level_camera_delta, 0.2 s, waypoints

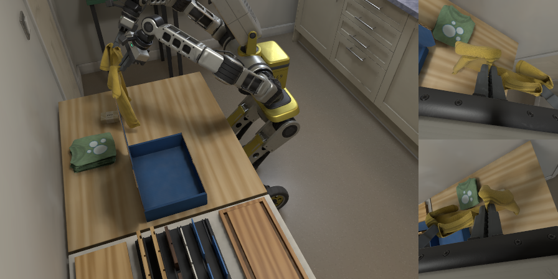R -385 734 1242, -50 77 -40, -24 32 92, 3. L -333 735 1097, -64 77 0, -39 -32 86, 3. Base. Camera 1052, -2 71 70, 100 2 0

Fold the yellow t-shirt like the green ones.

R507512505500501499497 L507511501500500499498 B500500500
